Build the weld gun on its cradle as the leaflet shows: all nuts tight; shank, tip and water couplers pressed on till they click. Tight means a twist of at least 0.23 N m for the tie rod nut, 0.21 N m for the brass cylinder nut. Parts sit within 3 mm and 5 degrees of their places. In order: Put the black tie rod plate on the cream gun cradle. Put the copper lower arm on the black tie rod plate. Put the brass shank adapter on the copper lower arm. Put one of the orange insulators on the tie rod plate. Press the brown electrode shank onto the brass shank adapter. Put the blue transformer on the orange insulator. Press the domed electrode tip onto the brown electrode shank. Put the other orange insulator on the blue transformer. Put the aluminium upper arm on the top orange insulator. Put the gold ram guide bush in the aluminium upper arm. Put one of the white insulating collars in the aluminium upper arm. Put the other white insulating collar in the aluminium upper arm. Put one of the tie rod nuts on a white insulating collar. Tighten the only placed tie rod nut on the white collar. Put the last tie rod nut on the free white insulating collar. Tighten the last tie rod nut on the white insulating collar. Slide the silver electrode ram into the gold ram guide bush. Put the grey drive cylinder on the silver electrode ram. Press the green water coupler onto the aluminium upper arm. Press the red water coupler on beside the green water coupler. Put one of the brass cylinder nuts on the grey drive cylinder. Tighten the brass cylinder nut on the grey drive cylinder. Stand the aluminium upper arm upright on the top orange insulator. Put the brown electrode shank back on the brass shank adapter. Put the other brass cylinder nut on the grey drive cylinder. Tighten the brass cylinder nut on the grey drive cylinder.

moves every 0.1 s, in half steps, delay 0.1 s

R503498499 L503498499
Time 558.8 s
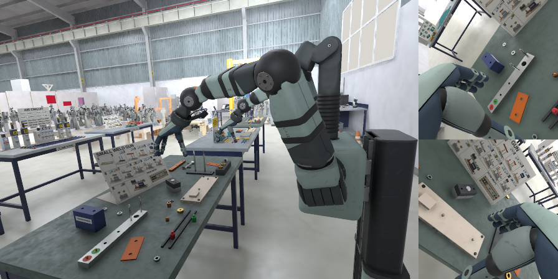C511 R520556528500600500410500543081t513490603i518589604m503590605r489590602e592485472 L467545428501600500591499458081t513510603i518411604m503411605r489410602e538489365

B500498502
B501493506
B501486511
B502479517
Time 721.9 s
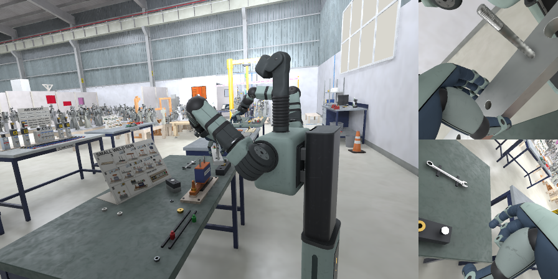C511 R544551618499600500435500576041t513503598i513575599m505537563r492534555e617502559 L506575531500600500400499496040t511487604i517435605m503434605r489434602e490508461

L500494496 B500501499
B504507492
B510517480
L496494495500500500500 B517529466
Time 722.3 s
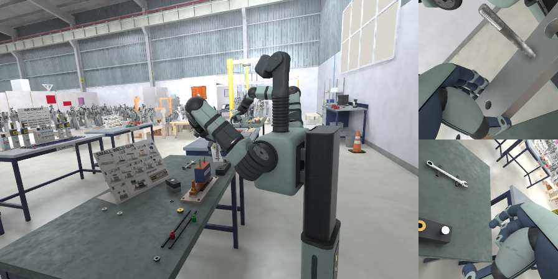C511 R545550617499600500436500577041t513503598i513575599m505537563r492534555e617502558 L506575531500600500400500497040t512487604i517435605m503434605r489434602e489509461

B524539454
B529547446
B531550442
B530550441
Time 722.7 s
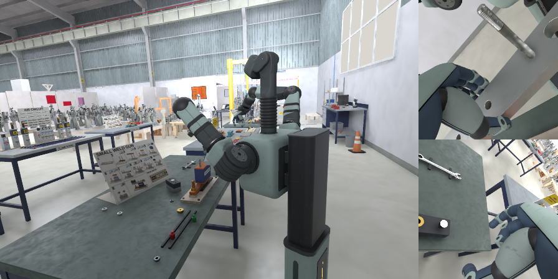C511 R548550614500600500446500584041t513503598i513575599m505537563r492534555e611502547 L498575534500600500400500510040t511487604i517435605m503434605r489434602e472509467

B529547443
B525541451
B520533462
B513522475
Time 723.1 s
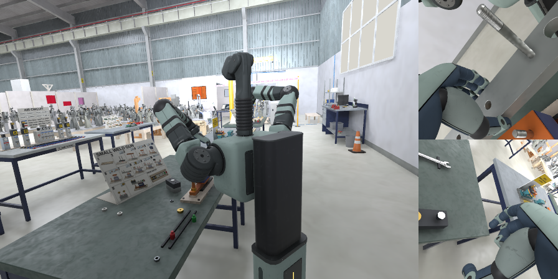C511 R551550610499600500461500592041t513503598i513575599m505537563r492534555e604502532 L489575539500600500404500526040t511487604i517435605m503434605r489434602e453509478

B505509489
hold
hold
hold
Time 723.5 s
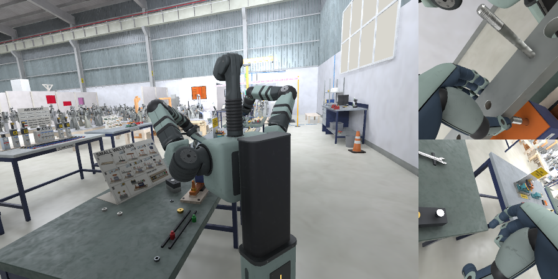C511 R552550609500600500465500594041t513503598i513575599m505537563r492534555e601502529 L486575540500600500405500531040t511487604i517435605m503434605r489434602e448508481

hold
R490498497501500498500
hold
hold
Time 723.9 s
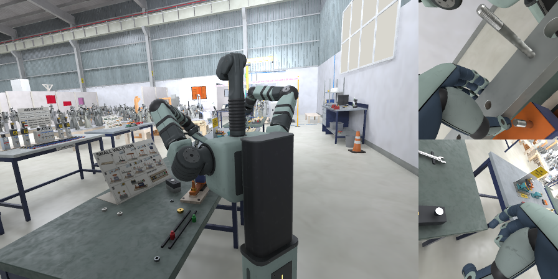C511 R553551609500600500465500594041t513503598i513575599m505537563r492534555e601502529 L487575541500600500405500531040t511487604i517435605m503434605r489434602e448509481

hold
hold
L491502500
L481512502503500499500
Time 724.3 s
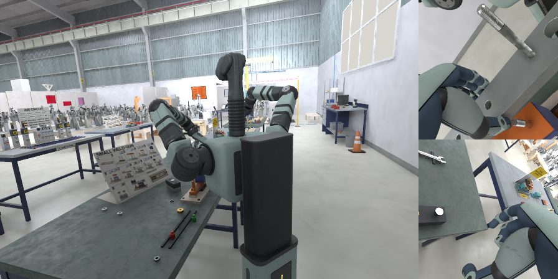C511 R553550609500600500465500594041t513503598i513575599m505537563r492534555e601502529 L487575541500600500405500531040t511487604i517435605m503434605r489434602e448509481

L480514503
L486510502503500499500
L491506500
L496500498
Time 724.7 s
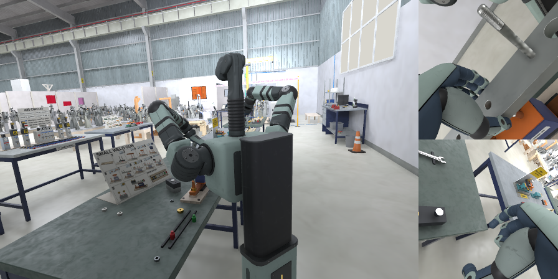C511 R553550609500600500465500594041t513503598i513575599m505537563r492534555e601502529 L483579542500600501405500531040t511487604i517435605m503434605r489434602e447510482

L499496497
hold
hold
hold
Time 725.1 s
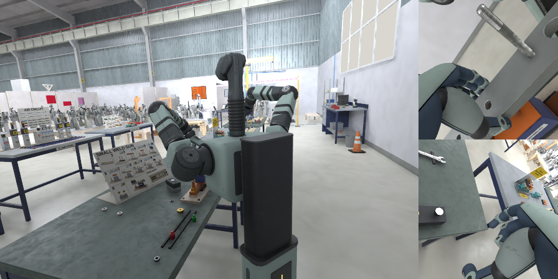C511 R553550609500600500465500594041t513503598i513575599m505537563r492534555e601502529 L483580542500600502405500531040t511487604i517435605m503434605r489434602e447511482

hold
hold
L499492493
L497492492
hold
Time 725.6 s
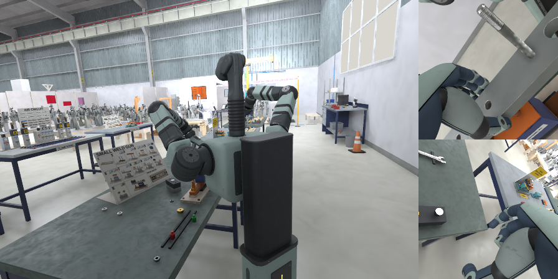C511 R553551609500600500465500594041t513503598i513575599m505537563r492534555e601502529 L483580542500600502405500531040t511487604i517435605m503434605r489434602e447511482

hold
hold
L501496498503500499500
L500498500
L498500499
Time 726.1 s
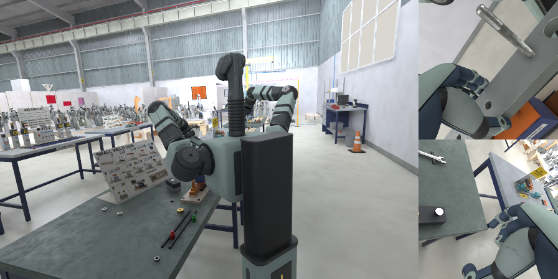C511 R553550609500600500465500594041t513503598i513575599m505537563r492534555e601502529 L483580542501600503405500531040t511487604i517435605m503434605r489434602e446510482

L499502497
L500504496
L500504496
hold
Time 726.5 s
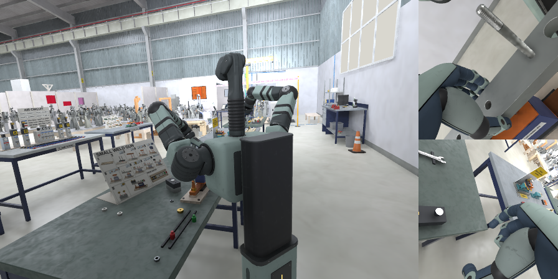C511 R553551609500600500465500594041t513503598i513575599m505537563r492534555e601502529 L482582542501600502405500531040t511487604i517435605m503434605r489434602e446511482

hold
hold
L500504496
L500518496
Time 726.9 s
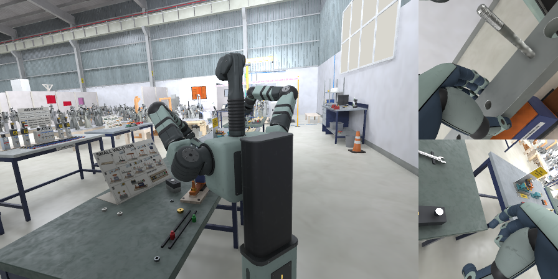C511 R553550609500600500465500594041t513503598i513575599m505537563r492534555e601502529 L482583543501600503405500531040t511487604i517435605m503434605r489434602e446511483

L499530497
L499532497
L500528496
L500518496
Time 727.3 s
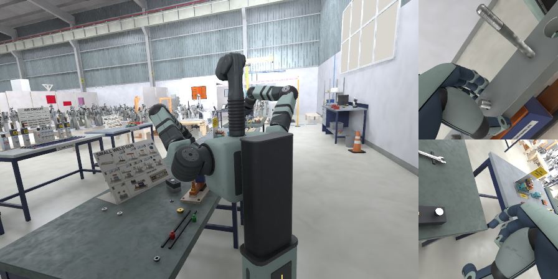C511 R553550609500600500465500594041t513503598i513575599m505537563r492534555e601502529 L482590543501600502405500531040t511487604i517435605m503434605r489434602e446514485

hold
L500496496
hold
hold
R483526502500498500500t500504496i500497496 L499498497t500477495i501513498m500507498r500503500
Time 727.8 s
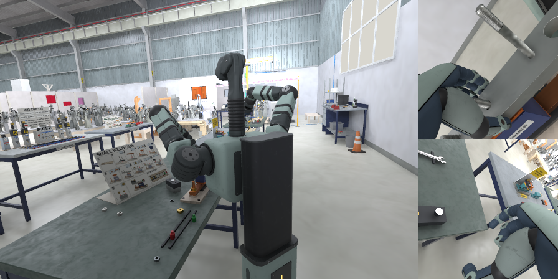C511 R553550609500600500465500594041t513503598i513575599m505537563r492534555e601502529 L483592542501600503405500531040t511487604i517435605m503434605r489434602e447515486

R465556507500496500500t500505494i500496494 Lt499500500i500501500m500501500r500501500
R456574511500496500500t500505495i500496494 Lt500501500i500499500m500499500r500499500
R451580513500494500500t500504496i500496496
R451582513502494501500t500503498i500499500 Lt500499500i500499500m500499500r500499500
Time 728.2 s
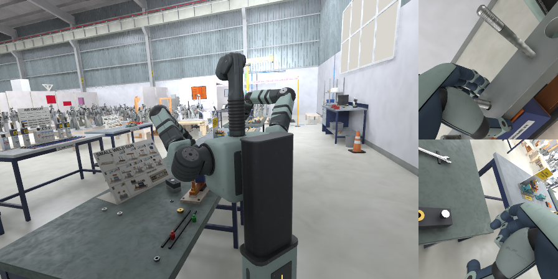C511 R547561611500600500463500593033t513508593i513571593m505537563r492534556e599504534 L483592543501600503405500531044t511489605i517434605m503433606r489434603e447515486

R451582513502494501500t500506498i500496500m500500498r500500499 Lt500500499i500499500m500499500r500498500
R452582511500494500500t499500500i500499499m499500500r500499500 L500498496t500504499i499495500m500495500r500495500
R451582513500496500500t500499500i500500499m500500501 L500492496t501508500i500491500m500492500r500492500
R451582513501496503500m500500501 L500472496t501506500i501493500m501494500r500494500
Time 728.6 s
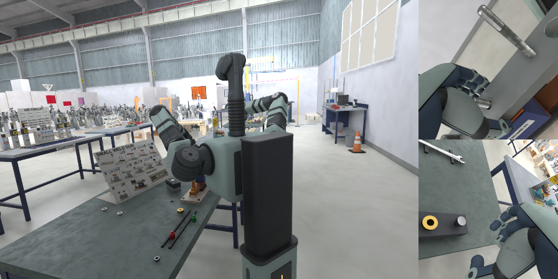C511 R536580615500600500459500591027t513512590i513567592m505537562r492534555e592510543 L483592543500600503405500531047t511490604i517431605m503431606r489431603e447515486

R449582512501494503500 L497450494500498500500t501502501i501498500m501498500r500498500
R452580511500494500500r500501500 L487434491500490500500t500499500i501502500m500501500r500501500
R454578510500494500500 L474428484500480500500t500498500i500503500m500502500r500502500
R460566508502496501500e458546533 L456438475501468498500
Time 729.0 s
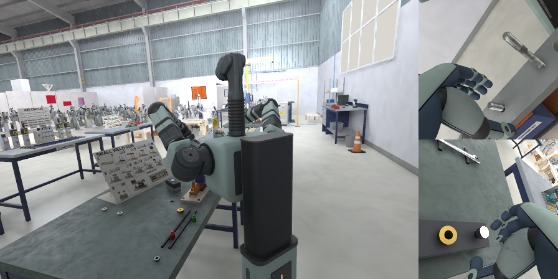C511 R526598618500600499456501590030t513510591i513568591m505537563r492533555e581517552 L481583542500600503404500528058t512495605i518425605m503426606r489426603e446511482

R468550506502496501500 L441454470501458498500
R483526502 L430468466499450497500i500501500
L424476463499444497500
L418478462499438497500e453496413
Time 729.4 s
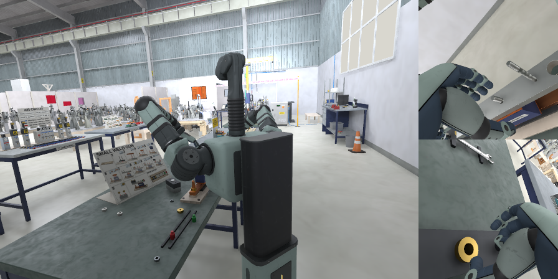C511 R519610621500600500453500588030t513510591i513568591m505537563r492534555e575524556 L469572537501600503400501497054t512494604i517427605m503427606r489427603e437505467

L411478459501434498500e457500408
L408478457500432500500e468498409
L409478458498432499500
L408478459499432497500
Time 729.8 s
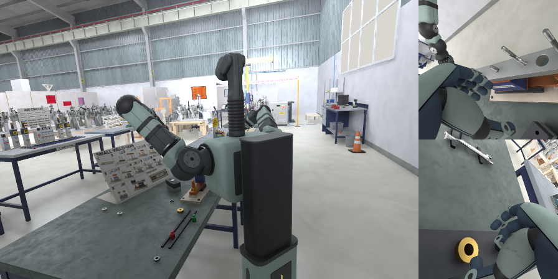C511 R519610620500600500453500588030t513510591i513568591m505537563r492534555e575524556 L450568528500600503413502450054t512494604i518428605m503427606r489427603e428503446

L408478459499432497500
L409478458498432499500
L410476460500432500500
L408476459500432500500
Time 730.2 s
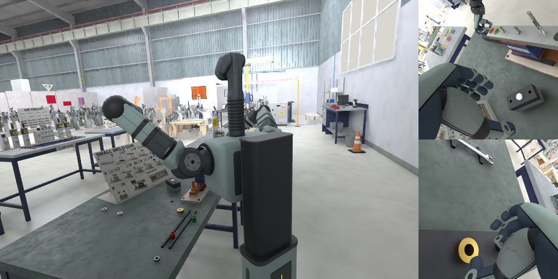C511 R519610620500600500453500588030t513510591i513568591m505537563r492534555e575525557 L429563520501600502450502414054t512494604i518428605m503427606r489427603e426504428

L408478459498432499500e501510460
L410478460498432499500e491520470
L410478460500432500500e483524480
L410476460499434502500e482522491
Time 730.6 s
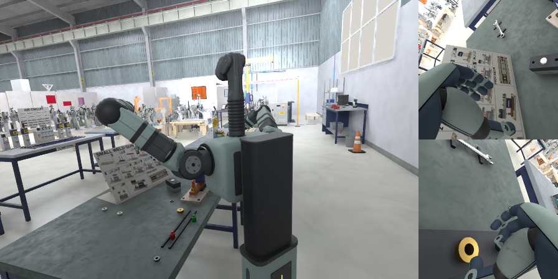C511 R519610620500600500453500588030t513510591i513568591m505537563r492534555e575525557 L409559511501600502500502400054t512494604i518428605m503427606r489427603e425507417

L416478463497438501500e484518505
L424480465498442499500e486514513
L431482469500446500500e489506517
L438484472499452502500e496496521
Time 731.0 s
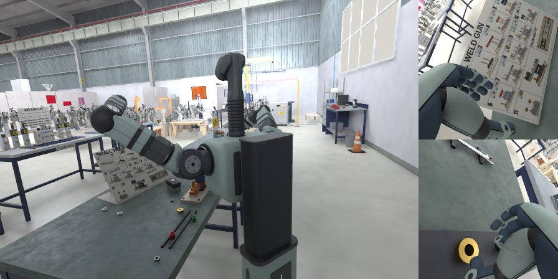C511 R519610620500600500453500588030t513510591i513568591m505537563r492534555e575525556 L390554503501600501546501411054t512494604i518428605m503427606r489427603e422512416

L447484477499460502500
L470490484500476500500
hold
hold
